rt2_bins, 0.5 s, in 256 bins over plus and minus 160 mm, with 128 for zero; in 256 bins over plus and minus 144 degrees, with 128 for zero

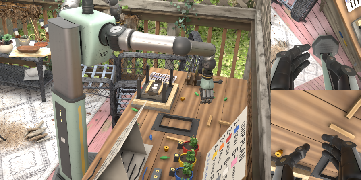R 468 -552 97, -1 0 -100, -52 -85 0, 28, tips 0 -24 145, 23 22 146, 0 22 146, -23 22 146. L 401 177 253, 0 0 -100, -13 -99 0, 28, tips 0 24 145, 23 -22 147, 0 -22 147, -23 -22 147. Base. Camera -1057 -1582 1113, 60 64 -47, 73 -68 2

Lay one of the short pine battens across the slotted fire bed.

0 133 33 122 128 128 107 198 128 128 128 128 128 128 128 128 128 128 128 128 128 128 128 128 128 128 198 128 128 128 128 128 128 128 128 128 128 128 128 128 128 128
